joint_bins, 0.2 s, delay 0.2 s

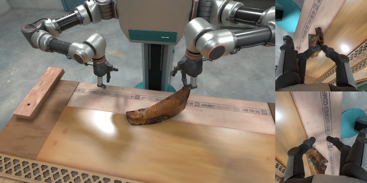R joints 84 50 -85 123 -92 93 78, 399 -200 817, 0 0 -100, -100 9 0, 30, tips 0 -25 145, 23 101 131, 0 22 146, -23 101 131. L joints 108 45 -97 110 -76 91 91, 454 190 926, 0 -1 -100, 89 46 0, 1, tips 0 11 144, 23 -84 143, 0 -7 146, -23 -77 145. Torso joints 540. Base. Camera 957 118 1456, -63 -17 -76, -20 98 -6

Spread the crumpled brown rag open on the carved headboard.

124 100 125 119 121 129 158 60 128 128 128 128 128 128 128 128 128 128 128 128 118 149 124 134 116 122 110 0 128 128 128 128 128 128 128 128 128 128 128 128 128 128 128 128
